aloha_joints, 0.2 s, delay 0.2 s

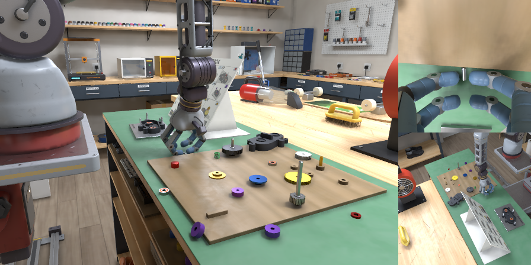R joints -17 44 133 91 20 99, 569 194 5, -5 33 -94, -99 -13 1, 12, tips 18 -14 130, 18 14 131, -18 14 130, -18 -14 131. Torso joints 520. Base. Camera 288 -566 289, 39 88 -27, 91 -41 0
[-0.295, 0.773, 2.326, 1.587, 0.341, 1.726, 0.09, 0.018, -0.014, 0.130, 0.018, 0.014, 0.131, -0.018, 0.014, 0.130, -0.018, -0.014, 0.131, 0.520, 0.000, 0.000, 0.000]

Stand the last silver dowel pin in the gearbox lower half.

[-0.294, 0.775, 2.325, 1.589, 0.342, 1.725, 0.00, 0.018, -0.007, 0.130, 0.018, 0.006, 0.131, -0.018, 0.006, 0.130, -0.018, -0.006, 0.131, 0.520, 0.000, 0.000, 0.000]
